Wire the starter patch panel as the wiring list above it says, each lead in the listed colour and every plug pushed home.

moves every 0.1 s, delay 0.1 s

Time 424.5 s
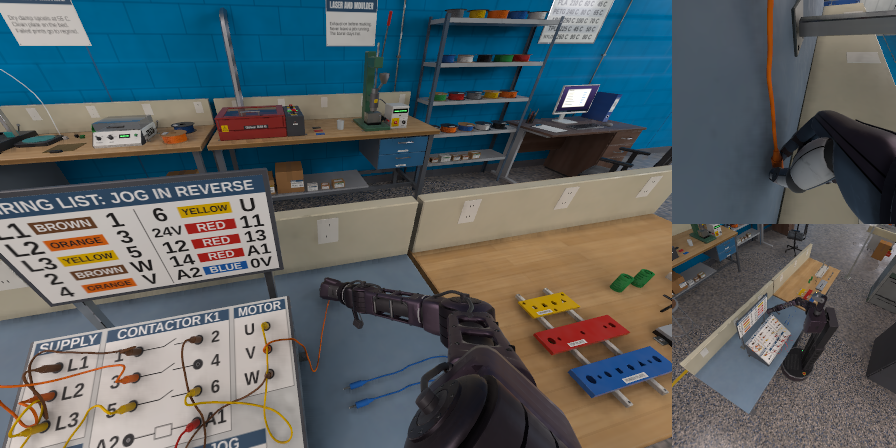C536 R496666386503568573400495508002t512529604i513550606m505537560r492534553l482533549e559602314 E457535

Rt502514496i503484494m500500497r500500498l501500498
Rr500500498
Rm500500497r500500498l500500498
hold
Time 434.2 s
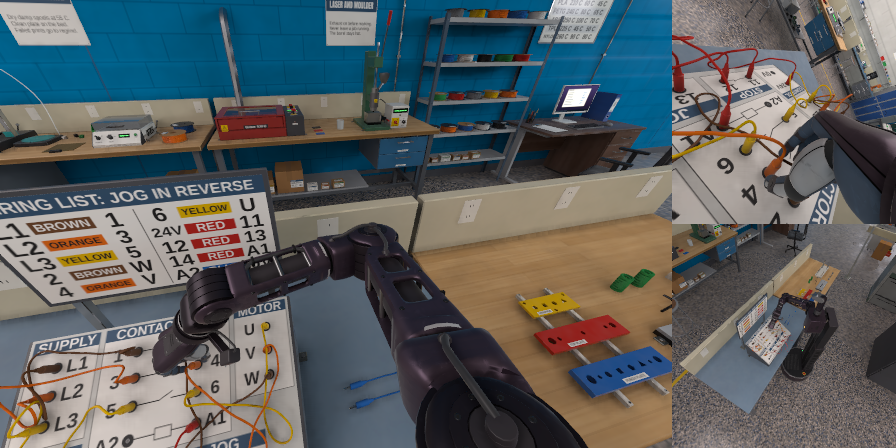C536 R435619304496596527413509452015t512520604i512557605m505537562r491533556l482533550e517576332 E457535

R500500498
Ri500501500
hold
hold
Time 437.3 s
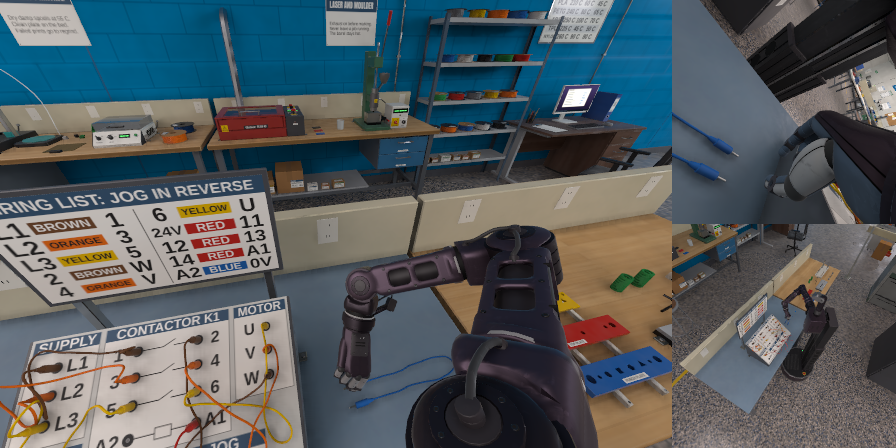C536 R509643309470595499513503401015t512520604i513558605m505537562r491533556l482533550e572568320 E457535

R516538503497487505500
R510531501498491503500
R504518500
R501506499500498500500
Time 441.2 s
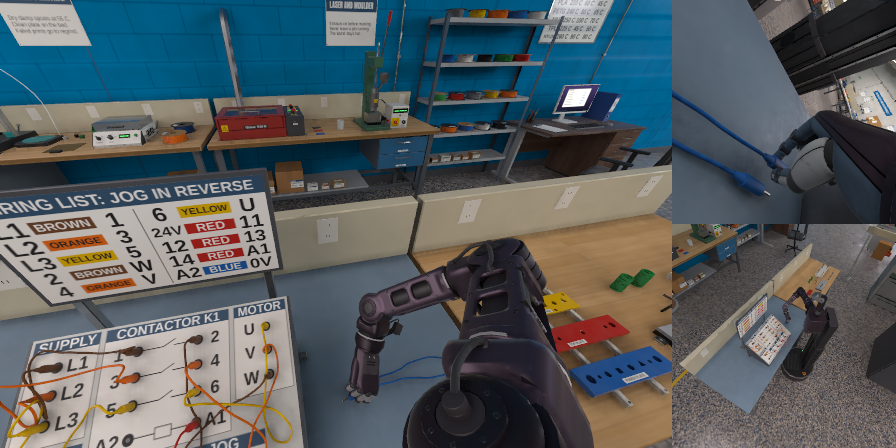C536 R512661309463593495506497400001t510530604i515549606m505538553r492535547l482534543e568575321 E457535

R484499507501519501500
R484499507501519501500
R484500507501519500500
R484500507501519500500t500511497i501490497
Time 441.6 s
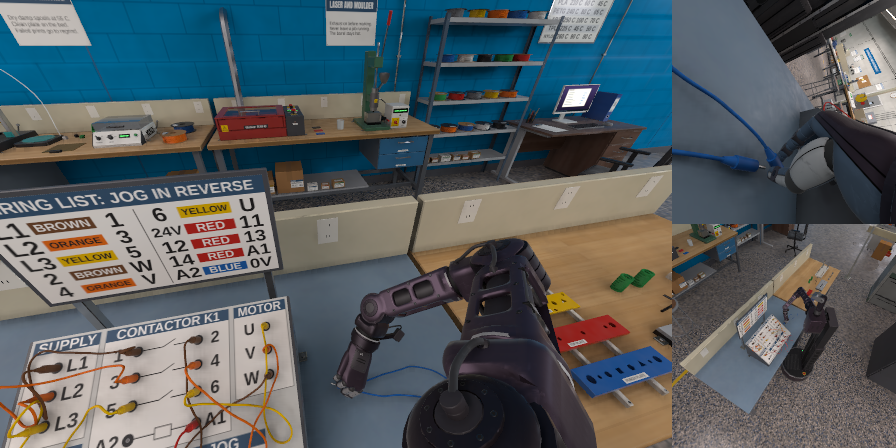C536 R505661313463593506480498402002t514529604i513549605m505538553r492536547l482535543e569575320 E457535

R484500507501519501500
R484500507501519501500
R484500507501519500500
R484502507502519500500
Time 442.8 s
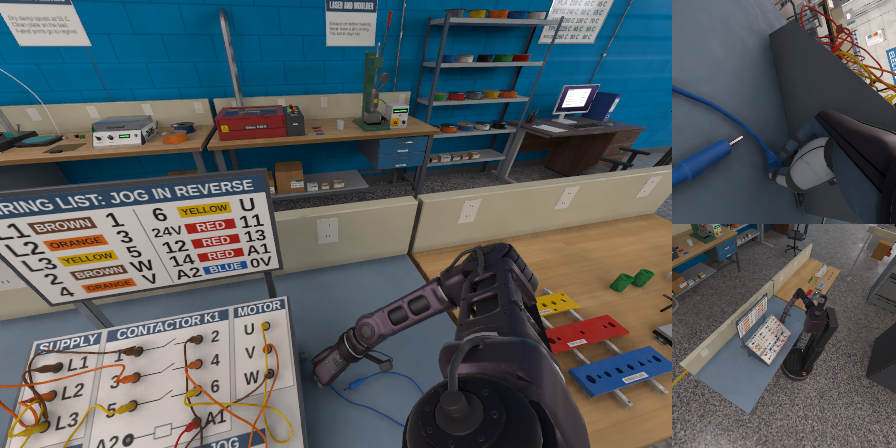C536 R493666320472592529427500431002t512529605i513549606m505538553r492536547l482535543e567578321 E457535

R499502499501500500500t501516494i503485494
R500503498505500504500t501514495i502486495
R500503498510499509500t501511496i502489496
R501503498512499510500t502510497i502491497
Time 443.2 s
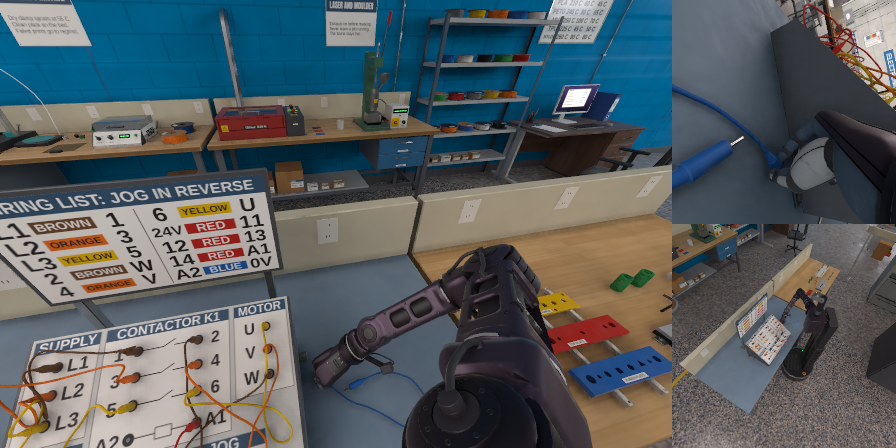C536 R493666320468589533427499431002t511529605i513549605m505538553r492536547l482535543e568578321 E457535

R501503498511500509500t502509498i501493498
R500503498510500509500t502508498i501494498m500500501l500500501
R500504498511499509500r500500501
R500503498512499510500t502507498i501495499m500499502l500500502
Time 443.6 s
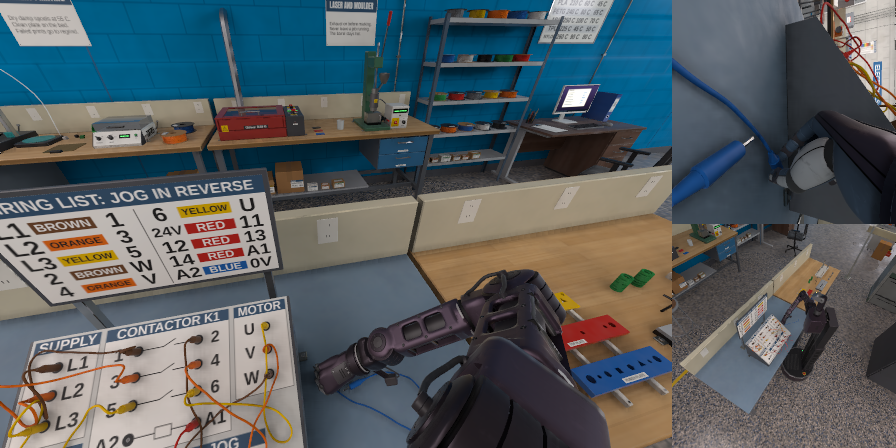C536 R493666319456578545428499431003t511528605i513549605m505538553r492536547l482535543e575585313 E457535

R501503499511500509500i501496499r500500502
R502503500507501506500m500500502l501499501
Rm500500502l501499501
Ri501494498r500499501
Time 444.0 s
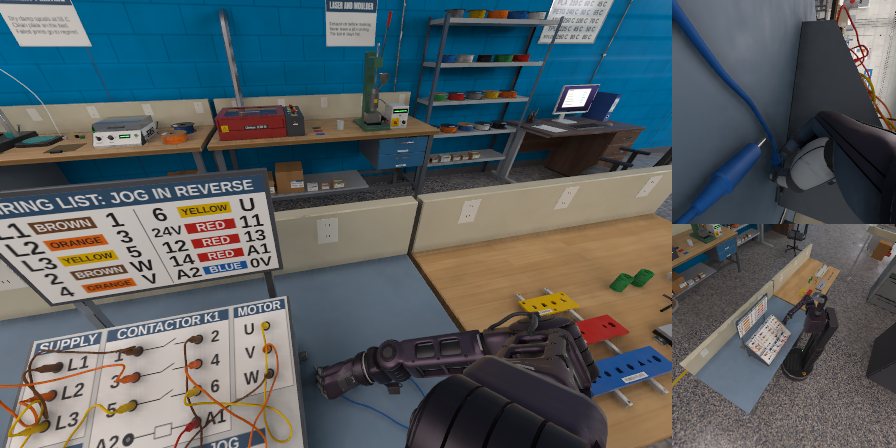C536 R493666320449567554427500431002t511529604i513550606m505537555r492536549l482534545e581595300 E457535

hold
R500501500i501493498l500500501
R502491498501499501500t502512496i502487496
R504478494501498502500t503518493i504481492l500501500
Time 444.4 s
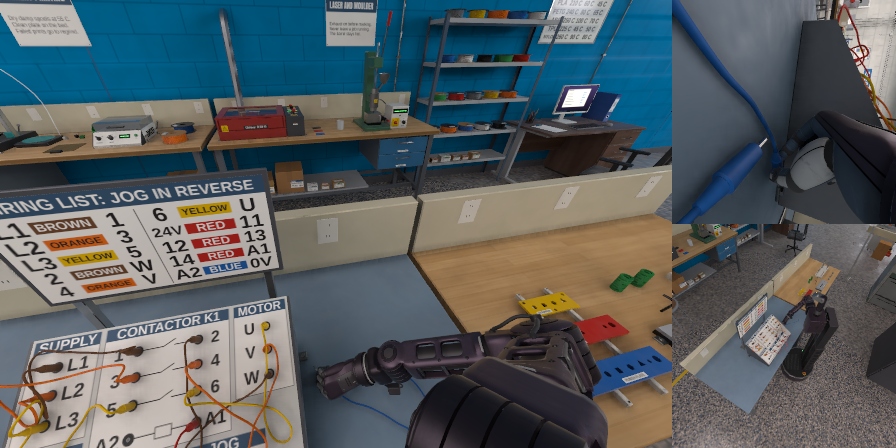C536 R493666319449567554427500431002t511529604i513550606m505537556r492535550l482534546e582595298 E457535

R509465486500497505500i503483493m500500498r500501498l500501498e521486479
R514459478500496509500t502512496i497488495e528493456
R521458472500496511500t506512496i493487494m500500498e530501434
R524459470500496511500t510514495i499483493m500501498r499501498l500500499e524505423
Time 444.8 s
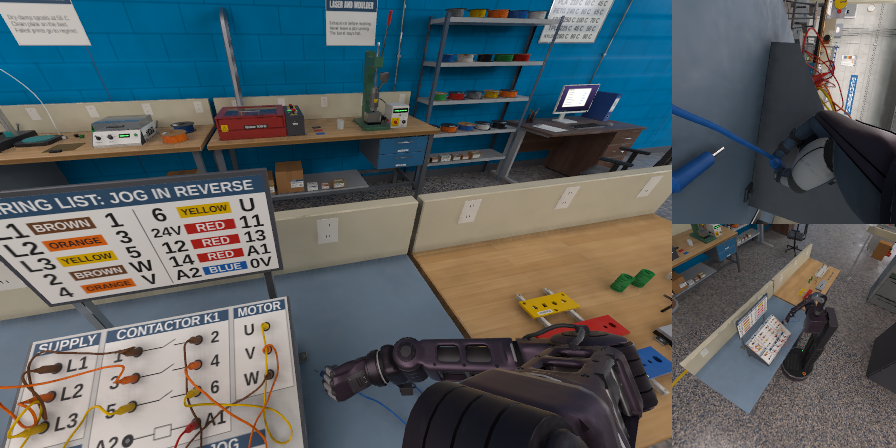C536 R498652313441562551431493428000t507531603i515549606m505537555r492535548l482535544e590591290 E457535

R526461469500496509500t510519493i503482493e516504419
R527464469500497507500t507521491i503480491e508501421
R531473476501500501500i499480490e503495431
R536485488501502494500i498479490e496499441
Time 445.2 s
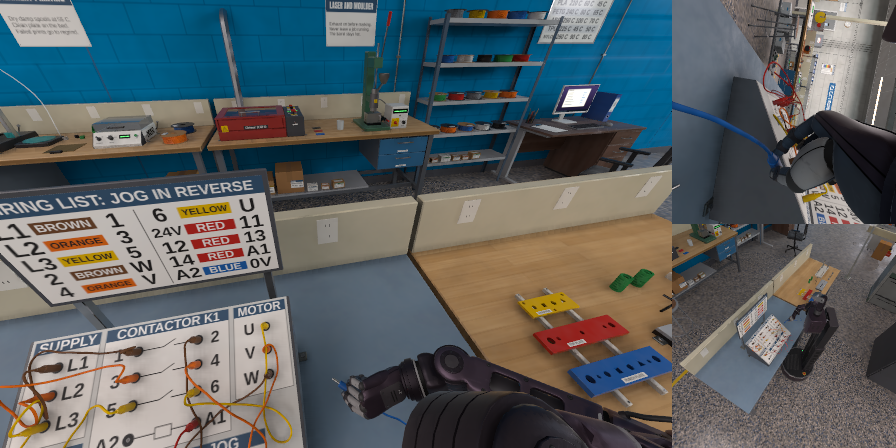C536 R508637301432555548435485426000t511531604i518549606m505538553r491536547l482535543e597591260 E457535

R534504505501504490500t507520492i501479491e489512461
R525524522500505489500e483529486
R519533530500505490500e481535502
R516531530500504491500e481532506
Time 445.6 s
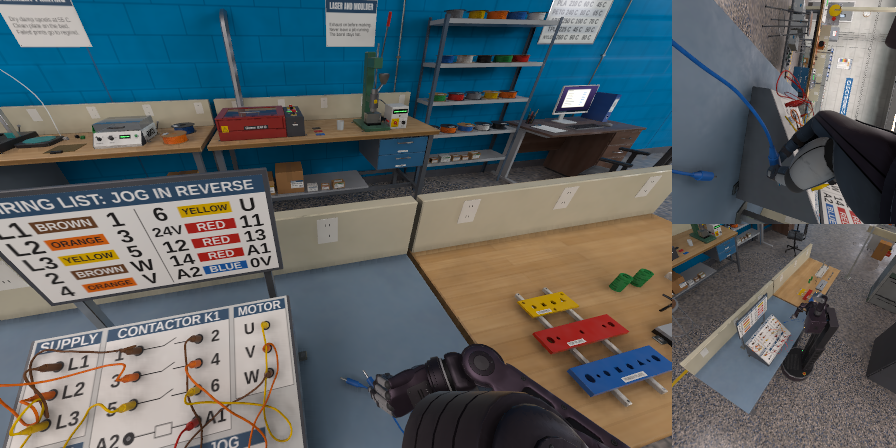C536 R521640305443563553430495429001t515530604i513549606m505538553r491536547l482535543e594595245 E457535

R511520518500503493500t500521491i504480491e487520505
R505509507e494509503
Rt499520492e499502501
R499500500t497514495i502486495l500501499
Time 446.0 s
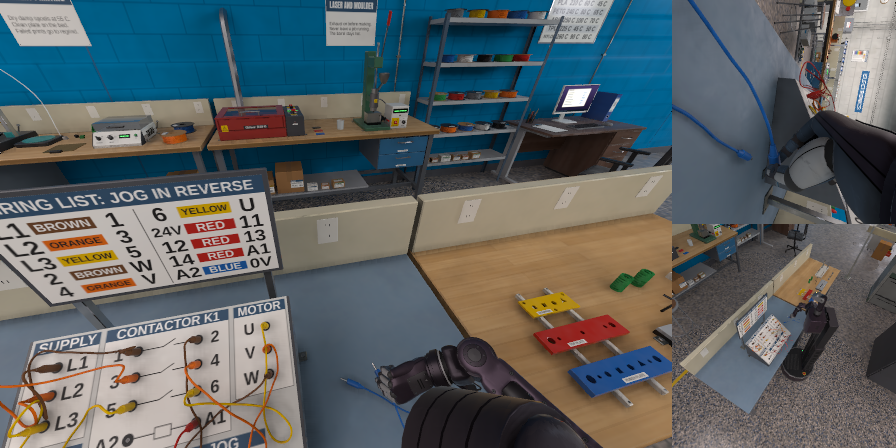C536 R526647311449566555427500432001t516530604i513549606m505538553r491536547l482535543e589604246 E457535

Rt497509497i502491497
hold
hold
R498500501i501489496
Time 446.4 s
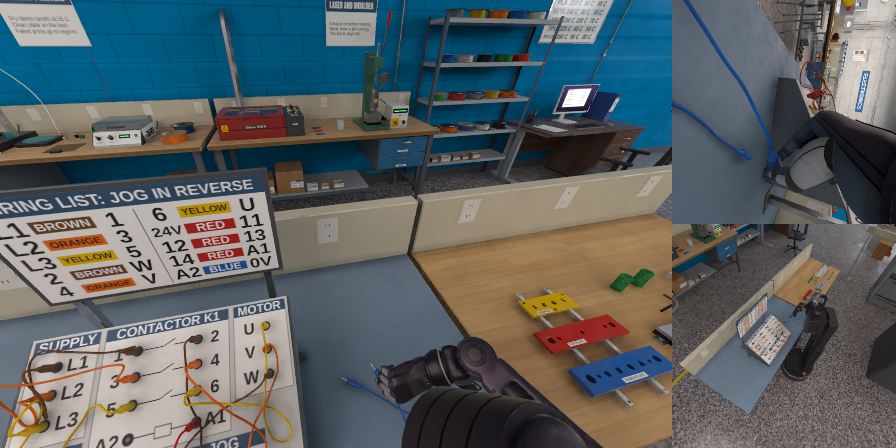C536 R526647312449566555427500432002t513530604i514550606m505538553r491536547l481536542e589604246 E457535

hold
R498500501
hold
hold
hold
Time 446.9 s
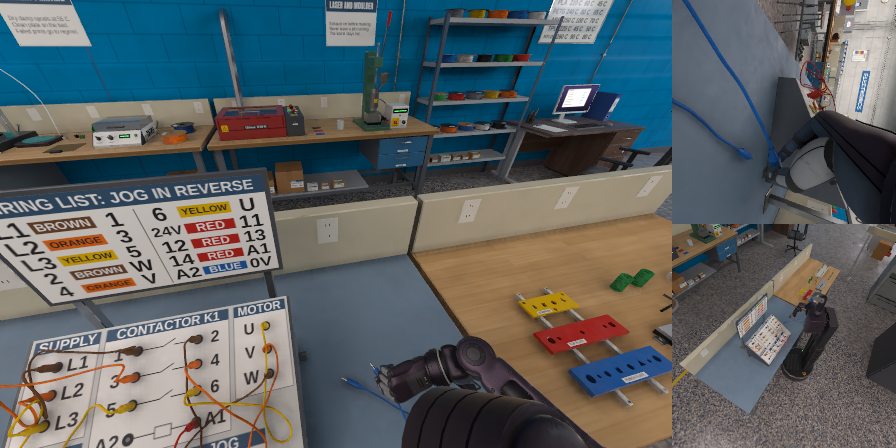C536 R526648312449566555427500432002t513529604i513549606m505538553r491536547l481536542e589604246 E457535

B497503500
B491511500
R498499499t499510497 B483522500
B474532499
B467541499
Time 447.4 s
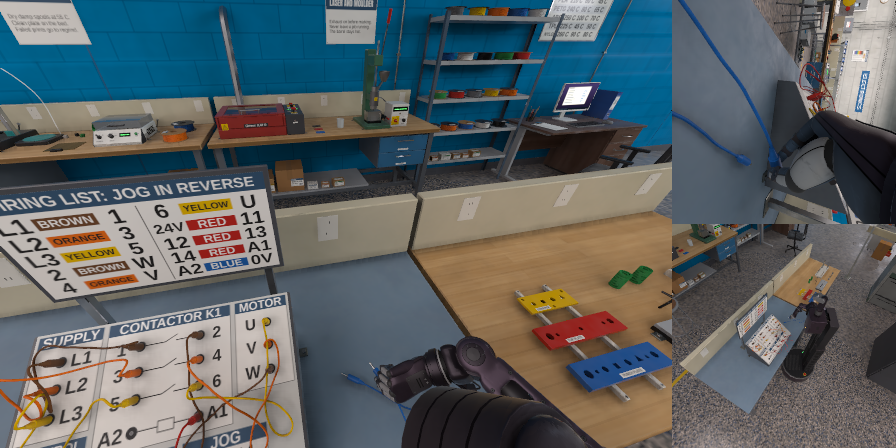C536 R525648311449567554427500432002t513529604i513549606m505538553r491536547l481536542e588604244 E457535

B461548499
B459552499
B458552498
B461549498
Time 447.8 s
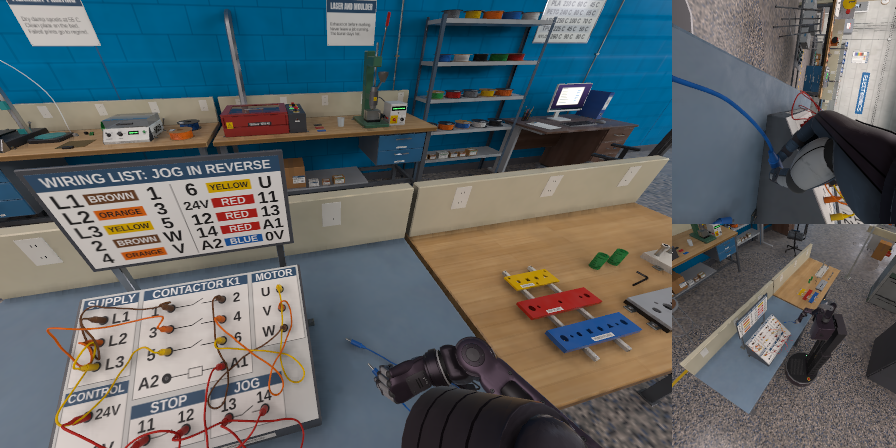C536 R525647312449567555427500432002t511529604i513549606m505538553r491536547l481536542e589604246 E457535

B465544499
B471537499
B477528499
B486517500
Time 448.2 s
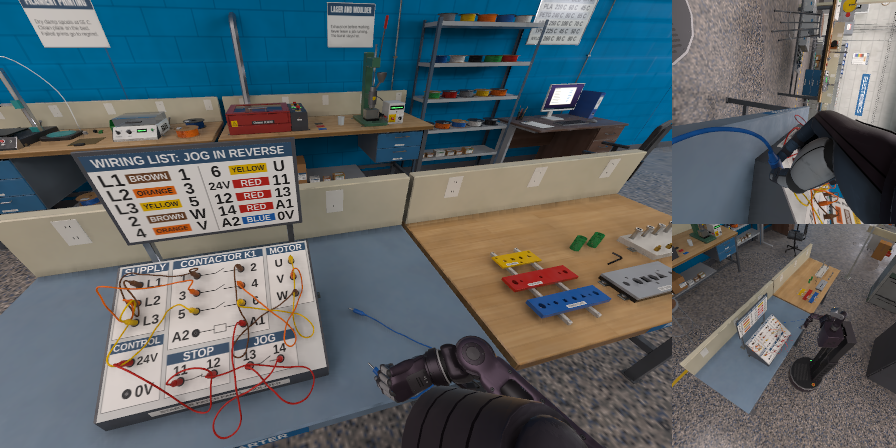C536 R526647313449566555427501432002t511529604i513549606m505538553r491536547l481536542e589604248 E457535

hold
hold
hold
hold
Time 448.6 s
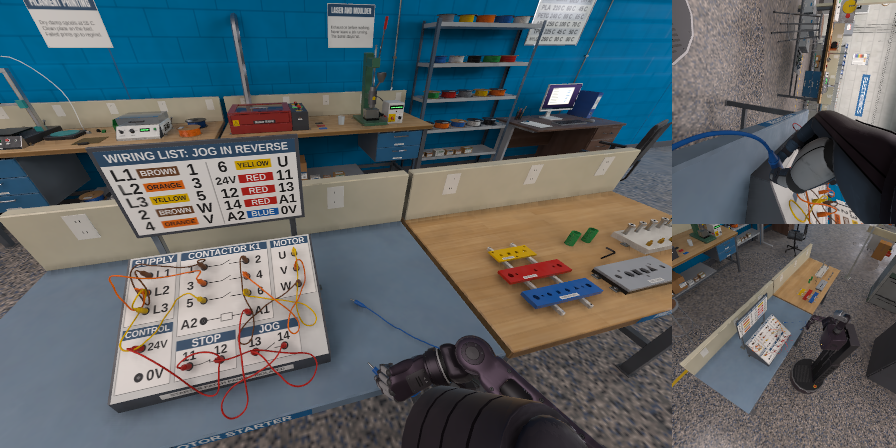C536 R525647313449566555427501432002t511529604i513549606m505538553r491536547l481536542e589604248 E457535

hold
hold
hold
hold
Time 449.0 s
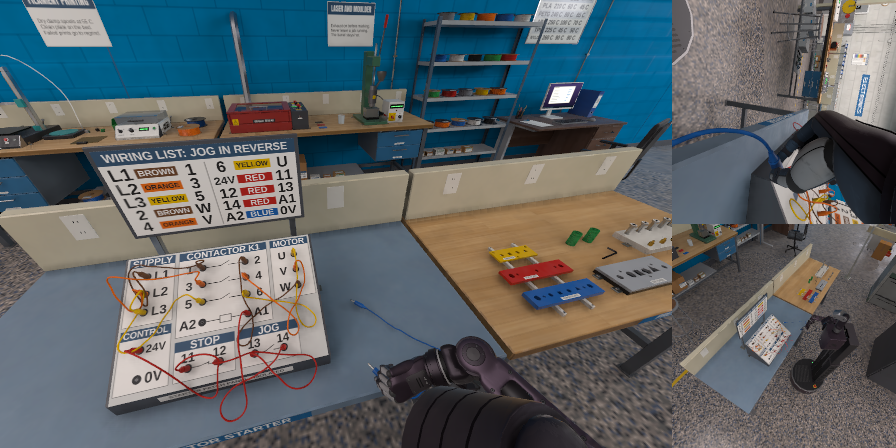C536 R526647312449566555427501432002t511529604i513549606m505538553r491536547l481536542e589604246 E457535

hold
hold
R486493497494503501500t502511497i502491497
R473486494487505502500
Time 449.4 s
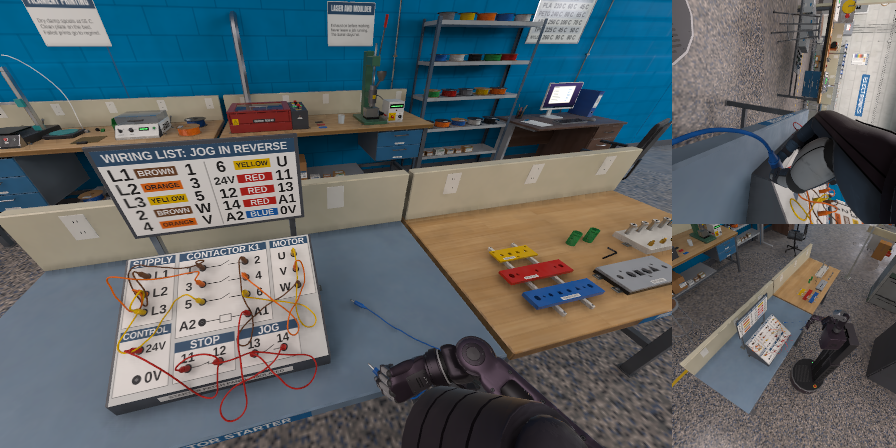C536 R526647312449566555427500432002t511529604i513549606m505538553r491536547l481536542e589604246 E457535

R464482492482507503500
R462482492481507503500
R462481491481508503500
R463481491481508503500
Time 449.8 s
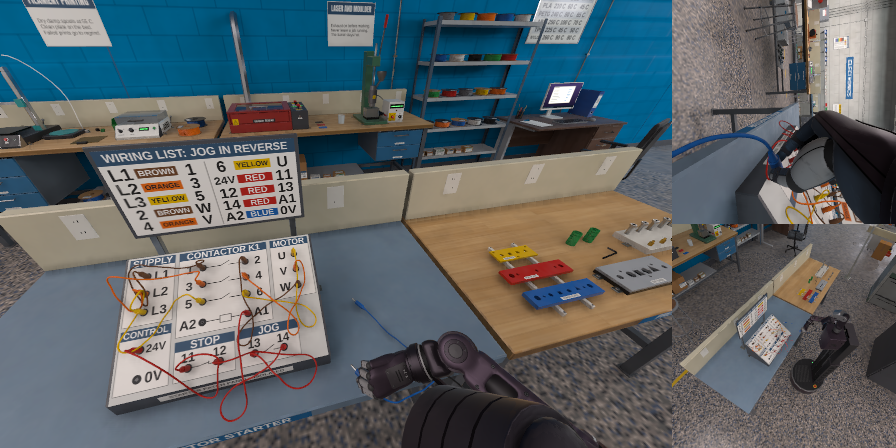C536 R513641309451576544422484440002t511529605i514549606m505538553r491536547l481536542e589605252 E457535

R463481492481508503500
R462482493481508503500t503512496i501489496
R461483495481507503500
R461484497481508503500
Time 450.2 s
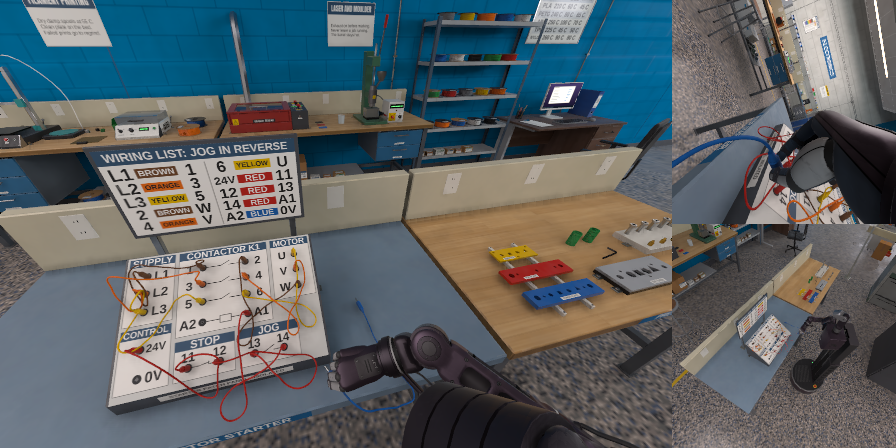C536 R499634305453583528417468455002t511529605i514549606m505538553r491536547l481536542e586608261 E457535

R460485499481508504500t502514495i502487495
R460486501480508504500t502516494i502485494
R460488504481508503500t503518493i503483493
R459489507481508502500t503520492i503482492e463522524
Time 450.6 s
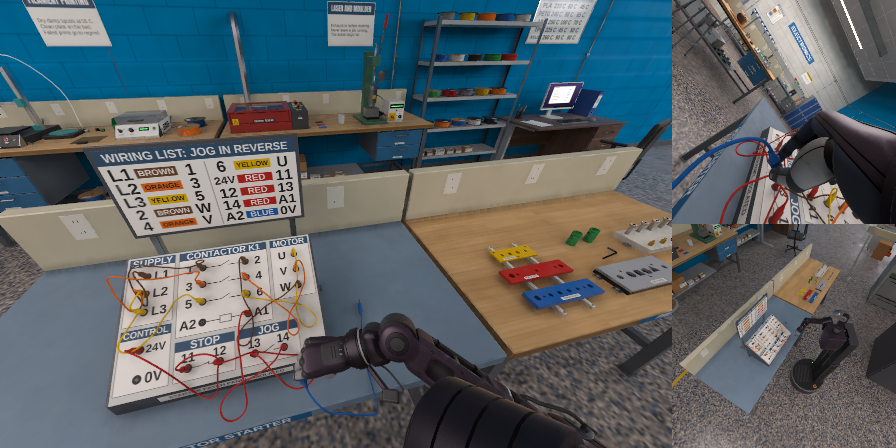C536 R483628303451586510415454475002t511529604i513549606m505538553r491536547l481536542e578615272 E457535

R454490511482509501500t504521491i504480491e454523525
R450490515483509500500e448521527
R447491519484509499500t508519492i499480491e443516528
R446493523484509498500t510521492i504481492e441511526
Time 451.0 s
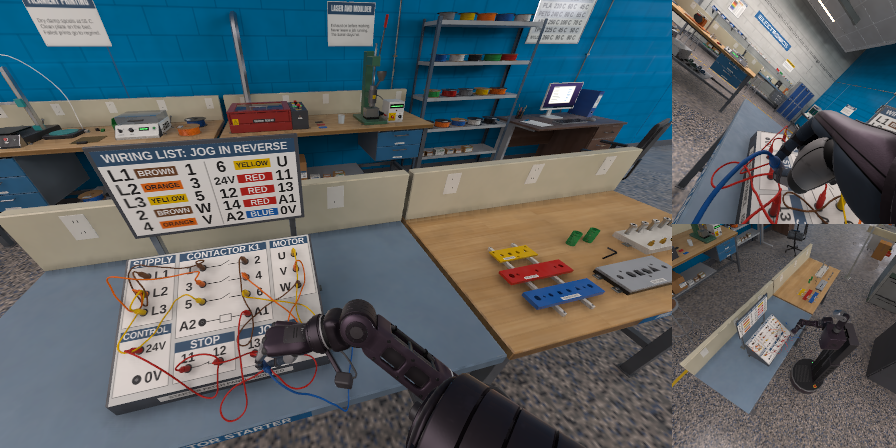C536 R465624307450587494413450498000t507531604i513548605m505538553r491536547l481536542e560624283 E457535

R447496526484509497500e441506524
R448498527485510497500e442502521
R449500529485510497500e444498517
R449503530485510498500t504520491i504480491
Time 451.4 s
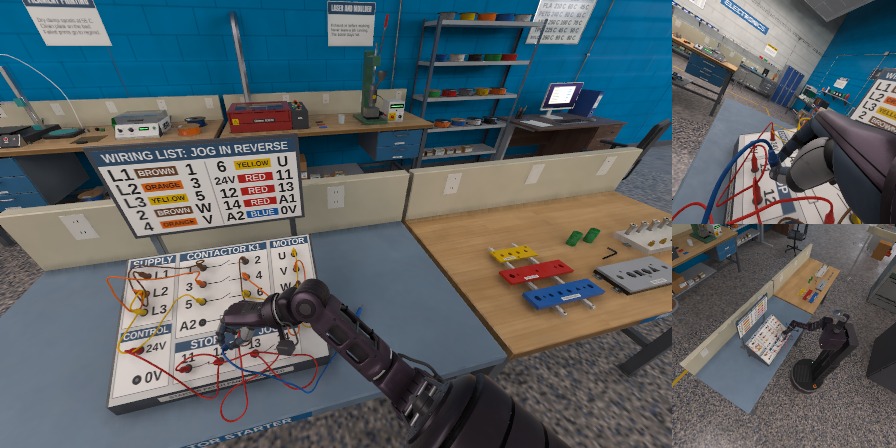C536 R444622317452586481413455519000t512530604i513549606m505538553r491536547l481536542e536627293 E457535

R452508531485509498500
R458514530486509497500
R470518526490507498500
R481520520494505499500
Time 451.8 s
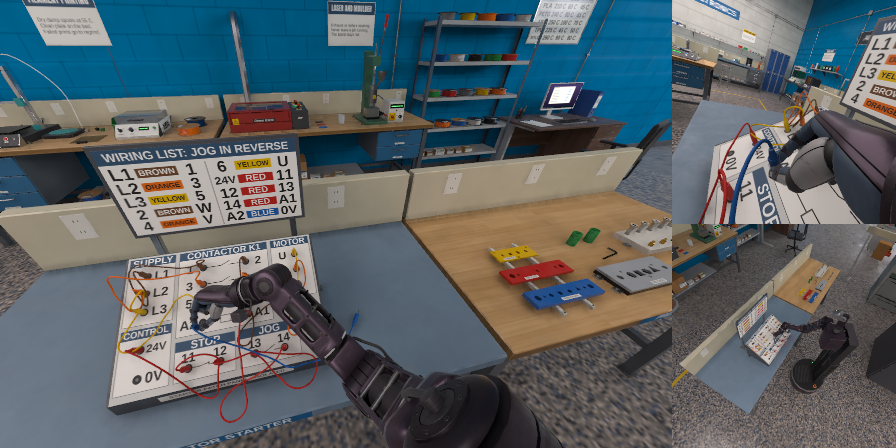C536 R424625329452582469415465539000t512530604i513549606m505538553r491536547l481536542e515623299 E457535

R492514511497503500500
R498506503
hold
hold
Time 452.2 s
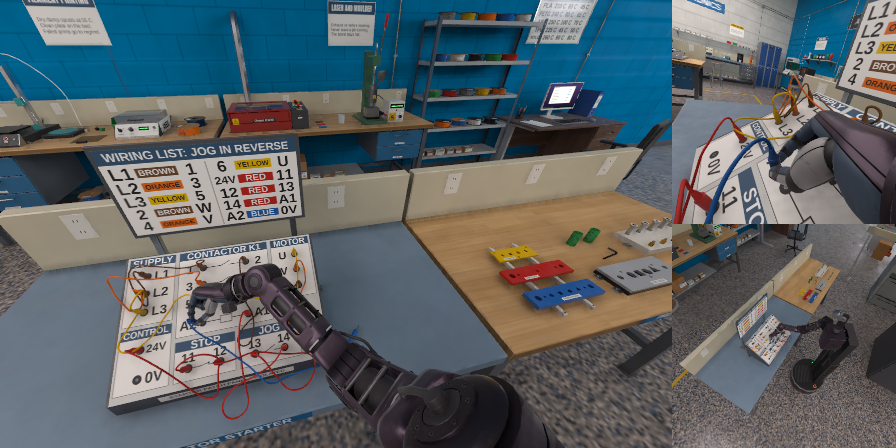C536 R419630334452581466416469544000t513530604i513549606m505538553r491536547l481536542e510621300 E457535

hold
hold
hold
R502499498t502520492
hold
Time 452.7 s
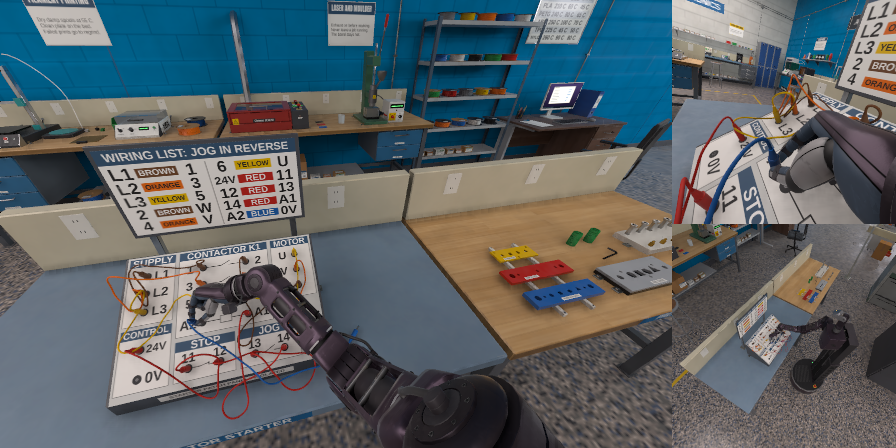C536 R419630334452581466416468544000t512530604i513549606m505538553r491536547l481536542e510621300 E457535

hold
hold
hold
hold
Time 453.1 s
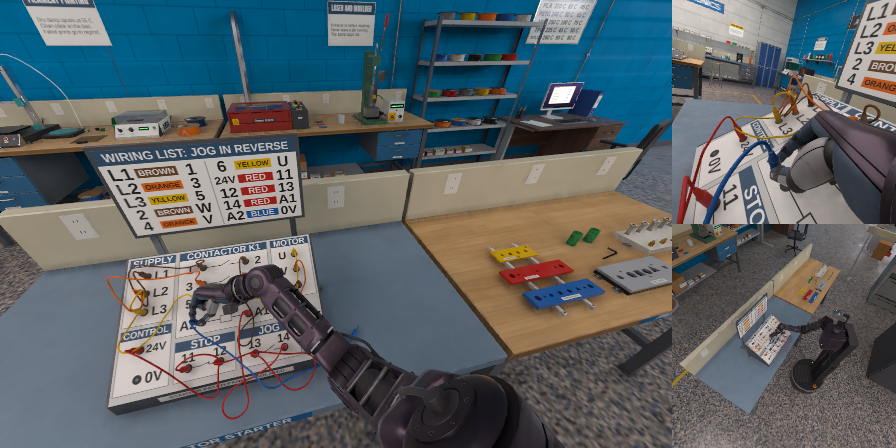C536 R420630334452581466416468544001t511530604i513549605m505538553r491536547l481536542e510622300 E457535

R500499499504501499500
R500498499506502498500
R500499499505501498500
R500501500
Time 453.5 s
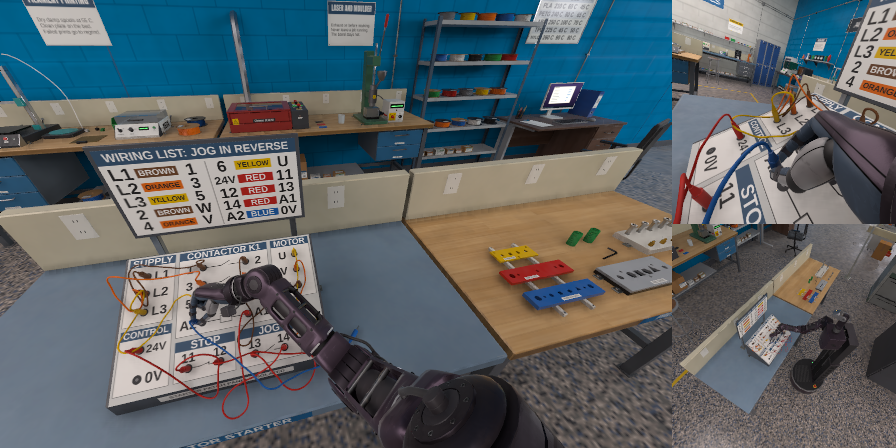C536 R420630334452583471416468544000t511530604i513549605m505538553r491536547l481536542e511622299 E457535

R499503501
R499504502
R499505502
R499505502
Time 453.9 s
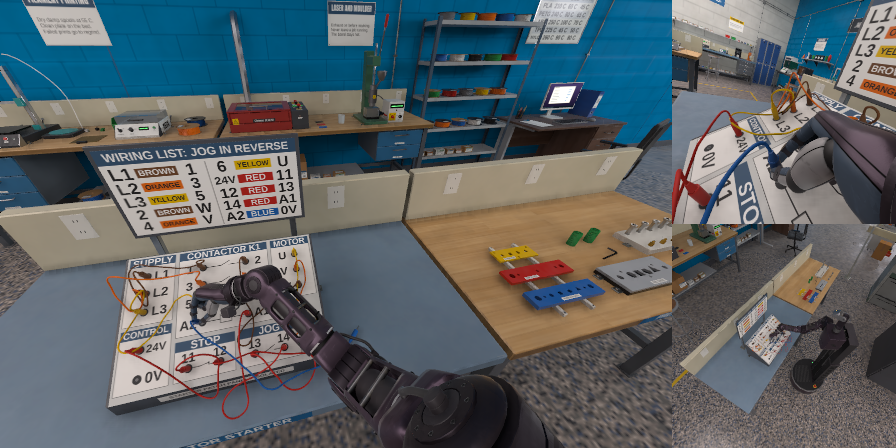C536 R420631335453583471416468544000t511530604i513549605m505538553r491536547l481536542e511622300 E457535

hold
hold
R500500499
hold
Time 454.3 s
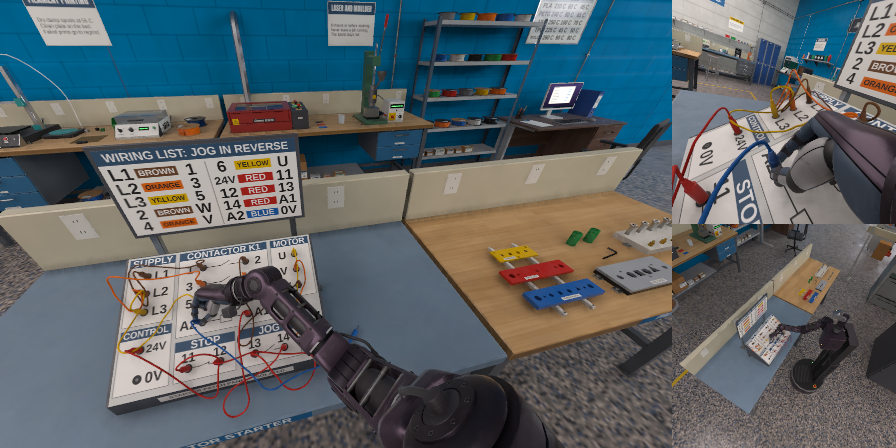C536 R419633336453583472416468544001t511530604i513549605m505538553r491536547l481536542e510621300 E457535

hold
hold
Rt505521491
R500501499
R499502500
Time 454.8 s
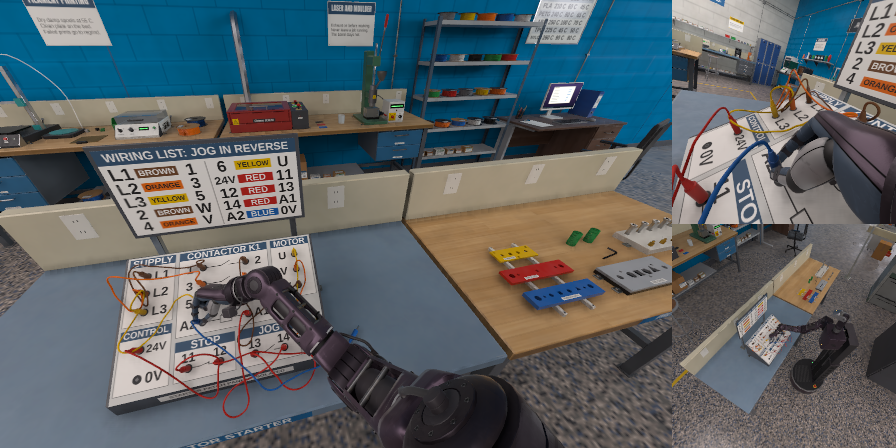C536 R420633336453583472416468544000t511530604i513549605m505538553r491536547l481536542e510621300 E457535

R499503500
R499504501
R499505501
R499506502
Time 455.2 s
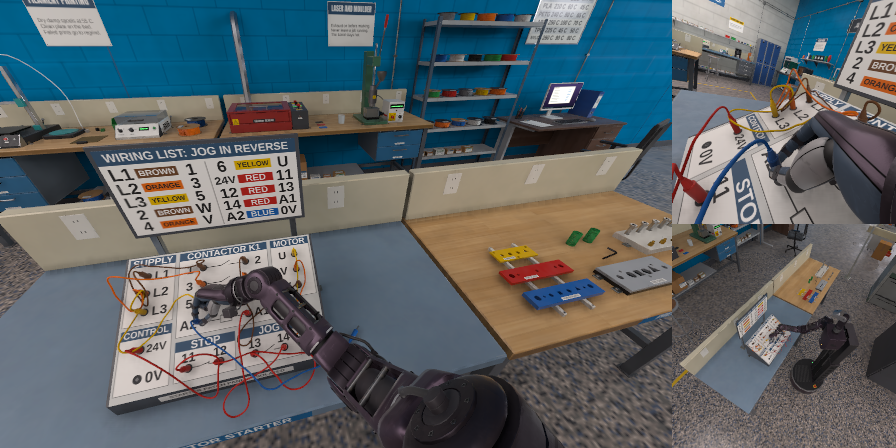C536 R419633336453583472416467544000t512530604i513549605m505538553r491536547l481536542e510621300 E457535

R499506502
hold
Rt502520491
hold
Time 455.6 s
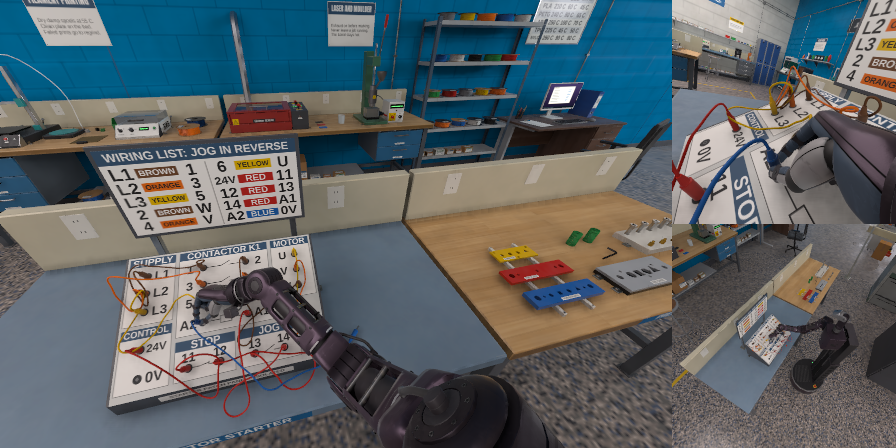C536 R419634337453583471416467544000t513530604i513549605m505538553r491536547l481536542e510621300 E457535

hold
R499501499t501511496i502490496
R500499498t501500500i500501500
Rt500498500i499502500
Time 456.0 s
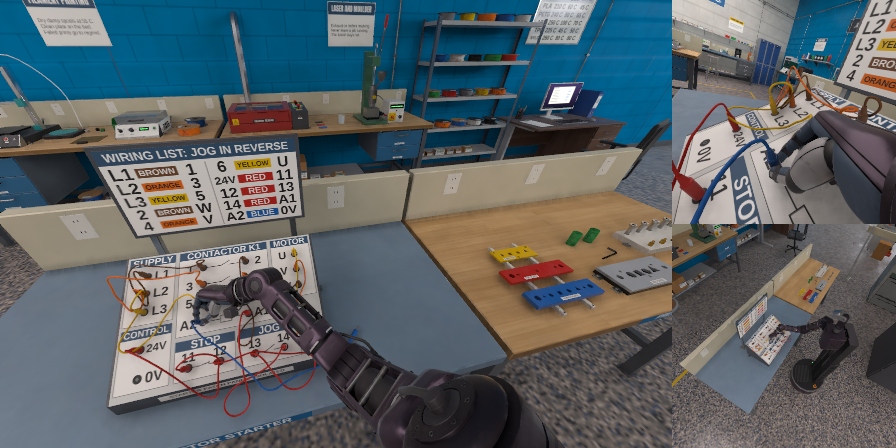C536 R419634337453583472416467544001t512530604i513549605m505538553r491536547l481536542e510621300 E457535

R500497497501501499500t500496500i499503500
R500493494507503497500t500491500i499508499m500499502r500499502l500500501
R500489490513504495500t501491500m500499503r500499503l501498504
R500487488517505494500t501494500i500505500m500499506r500498506l501498505
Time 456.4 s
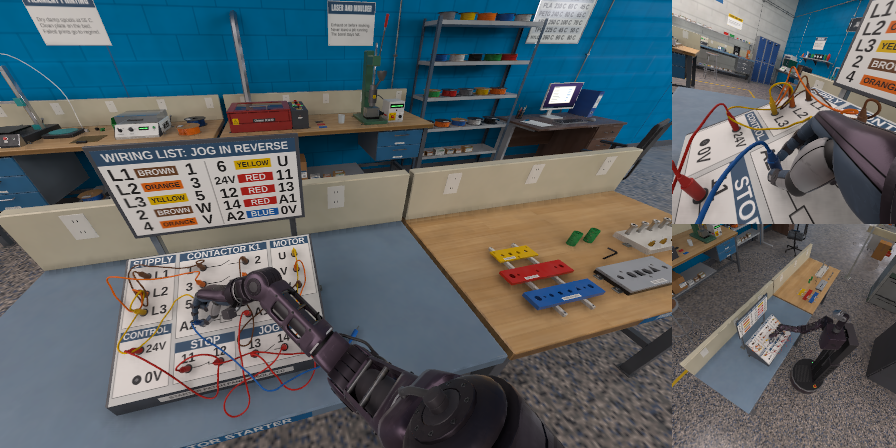C536 R420633336454585475416468544008t512525604i513554605m505538553r491536547l481536543e511622299 E457535

R501489488517505494500t500498500m500500504l501498505
R502493490517506494500r500500503
R503498492517506494500m500500502r500500502l500499502e504506492
R504501492517506494500r500500502e506504495
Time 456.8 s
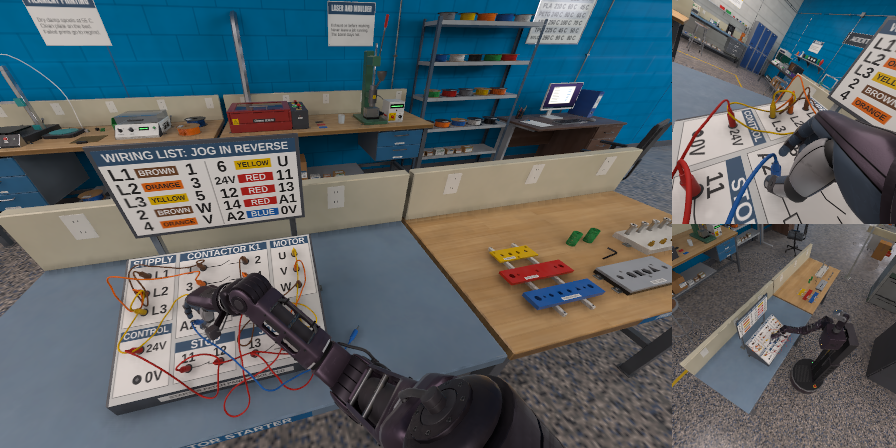C536 R420629333460592500417464542016t513520604i513559605m506537558r491534553l482533548e512624296 E457535

R504502493516505494500m500500502l500500501e505504494
R504503494515505494500m500500502e503505491
R503504495513504495500r500500501
R502504497508503497500m500500502
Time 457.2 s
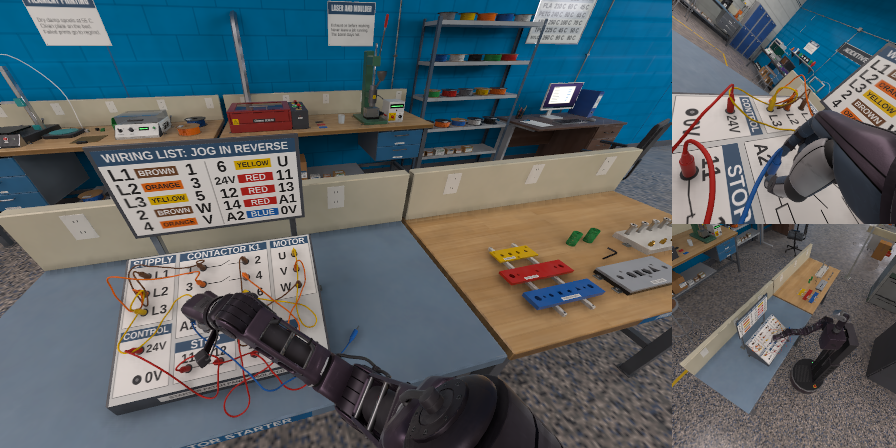C536 R422630331469592523417461540016t512520604i513559605m506537561r491534555l482533550e513626293 E457535

R501505500
R500508503
R499511505
R498512506i500497500
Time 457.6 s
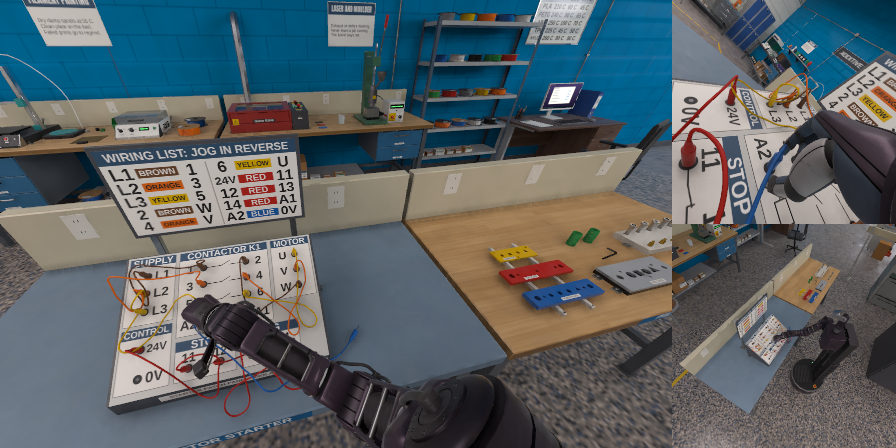C536 R423632332471591531417460539016t512520604i513560605m506536562r491534555l482533550e514627291 E457535

R498516508
R499516508
hold
R500507503i500496500
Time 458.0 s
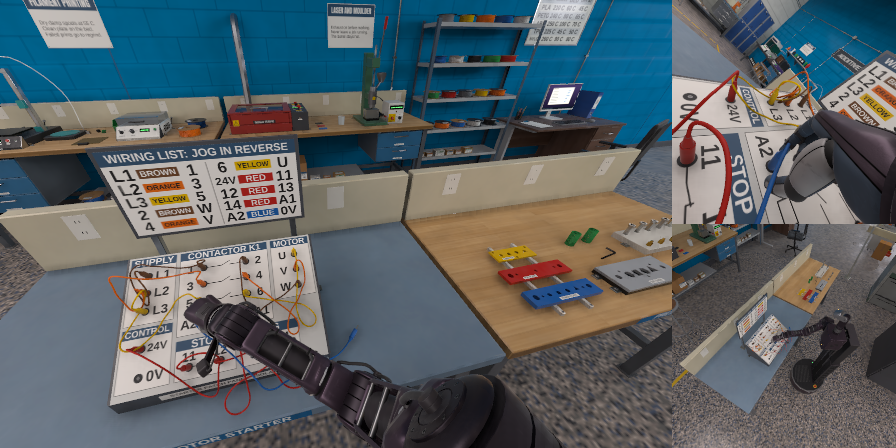C536 R422634334470590532418458539016t512520604i513560605m506536562r491534555l482533550e514627293 E457535

R500503500
R499500500
R497498500i500495499
R493496502i500495499
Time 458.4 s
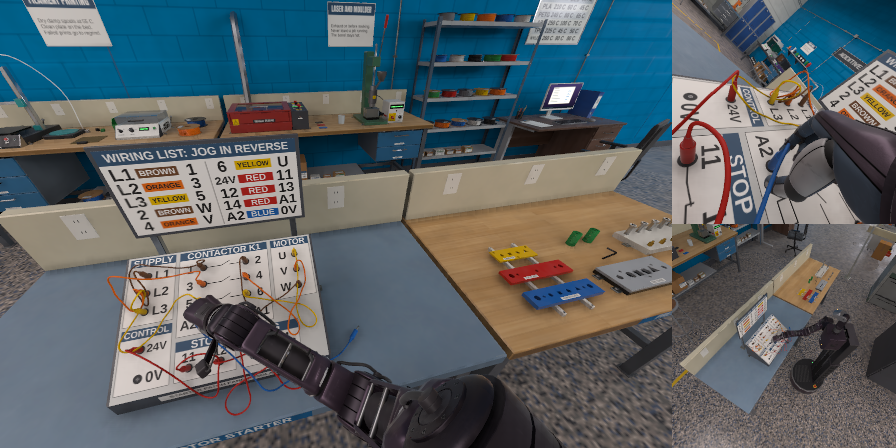C536 R423633333471590531417460539016t512520604i513560606m506536562r491534555l482533550e514627292 E457535

R490494503e492493509
R492495502e495494509
Ri500502500
hold
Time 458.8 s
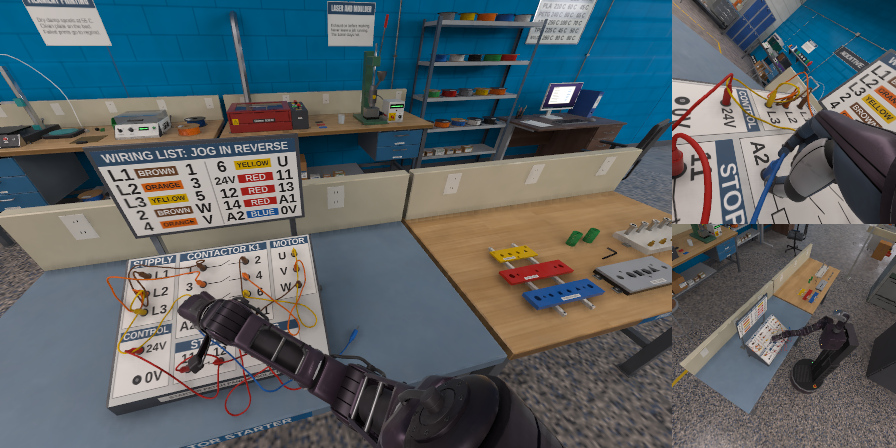C536 R420632334472591531417461540014t512520604i513556605m506536562r491534555l482533550e512625294 E457535

hold
Ri500501500
hold
R500498498
R505487493
R513475489501500498500
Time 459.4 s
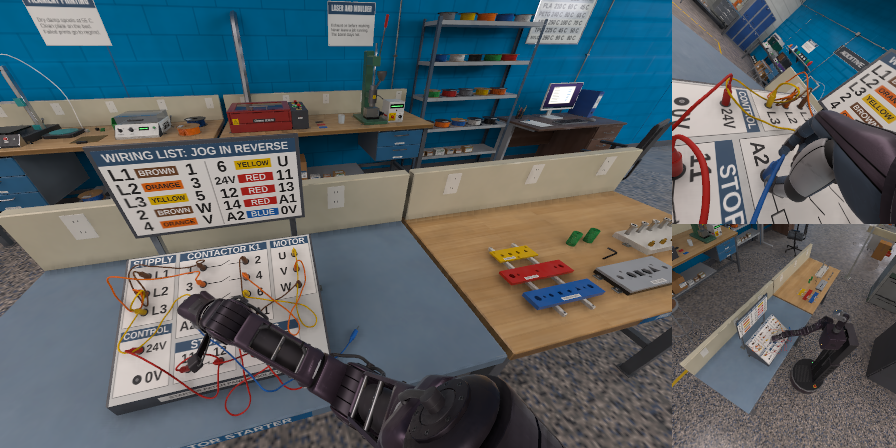C536 R420631334472591530417461540015t512520604i513558605m506537563r491534555l482533550e511625294 E457535

R525467489502501496500
R534466493503502494500
R536472498503502493500e518490521
R532477501503501494500e535469549
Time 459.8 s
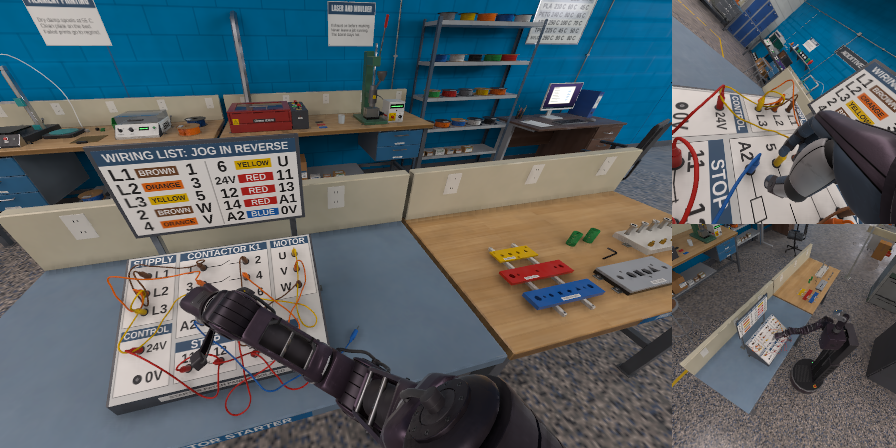C536 R429620331476591533416463540015t512520604i513558605m506537563r491534555l482533550e515625297 E457535

R531482502502501494500e549442571
R540485506502502493500e555427568
R549486508502503492500e555428548
R553490508502503492500e555438528
